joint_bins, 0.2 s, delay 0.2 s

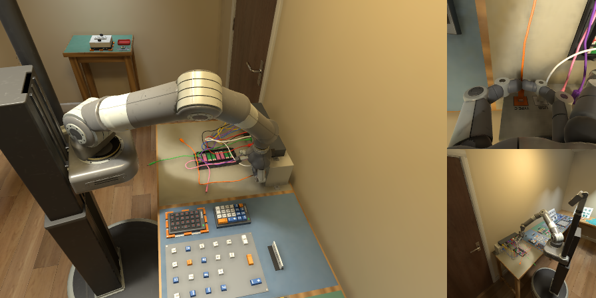R joints 45 59 44 99 -62 46 -70, 632 -89 857, 9 10 -99, 14 98 11, 0, tips 0 -10 159, 30 127 155, 0 9 162, -30 126 156. Torso joints 824. Base. Camera 150 -727 1716, 33 66 -68, 92 -39 7

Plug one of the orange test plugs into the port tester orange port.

128 128 128 128 128 128 128 0 128 128 128 128 128 128 128 128 128 128 128 128 128 128 128 128
